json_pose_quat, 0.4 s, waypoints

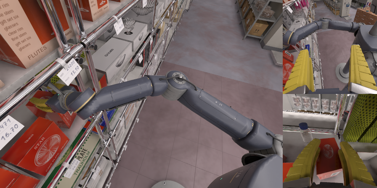R 782 275 186, 87 37 -33, 39 -92 -1, 57. L 289 294 334, 22 -89 -40, -97 -25 3, 110. Camera 281 255 635, 43 -47 -77, -69 -72 5
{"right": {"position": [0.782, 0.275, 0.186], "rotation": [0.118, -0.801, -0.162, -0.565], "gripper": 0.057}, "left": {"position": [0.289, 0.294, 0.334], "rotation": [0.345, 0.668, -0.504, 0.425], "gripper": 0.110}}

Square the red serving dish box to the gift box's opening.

{"right": {"position": [0.817, 0.276, 0.180], "rotation": [0.037, -0.818, -0.055, -0.571], "gripper": 0.082}, "left": {"position": [0.290, 0.295, 0.333], "rotation": [0.346, 0.668, -0.504, 0.425]}}
